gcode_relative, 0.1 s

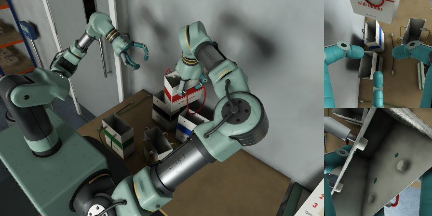R 523 -92 1335, 32 16 -93, -31 -92 -26, 67, tips 0 -49 146, 29 23 145, -32 20 144. L 515 144 1323, 22 -76 -61, -94 -34 7, 48, tips 0 32 133, 28 -16 133, -28 -16 132. Base. Camera -44 -408 1801, 59 44 -68, 64 -76 6

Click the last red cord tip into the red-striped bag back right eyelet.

T1 G91 G1 X-13.0 Y-16.7 Z-12.3 A0.5 B2.8 C-6.6 S51.5
T2 G91 G1 X-13.9 Y10.5 Z-19.4 A7.5 B-4.0 C-1.5 S38.1
T2 M100 (thumb) 0.0 -5.0 -2.0
T2 M100 (index) -6.0 4.0 -3.0
T2 M100 (middle) 6.0 4.0 -3.0
